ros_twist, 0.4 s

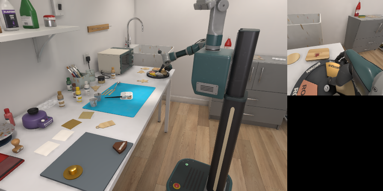R 558 -588 37, 55 -19 -81, -32 -95 0, 39, tips 15 9 124, 15 82 125, 6 44 67, -10 41 59, -22 41 53. Base. Camera -111 1006 554, 44 -80 -41, -88 -48 1

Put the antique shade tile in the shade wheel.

twist: {linear: {x: 0.005, y: 0.020, z: -0.003}, angular: {x: 0.00, y: 0.00, z: 0.00}}
gripper: {position: 0.038}
thumb: {thumb_x: 0.000, thumb_y: 0.000, thumb_z: 0.000}
index: {index_x: 0.000, index_y: 0.000, index_z: 0.000}
middle: {middle_x: 0.000, middle_y: 0.002, middle_z: 0.008}
ring: {ring_x: 0.000, ring_y: -0.001, ring_z: 0.003}
little: {little_x: -0.001, little_y: -0.003, little_z: 0.010}
cmd_vel: {linear: {x: 0.000, y: 0.000}, angular: {z: 0.000}}
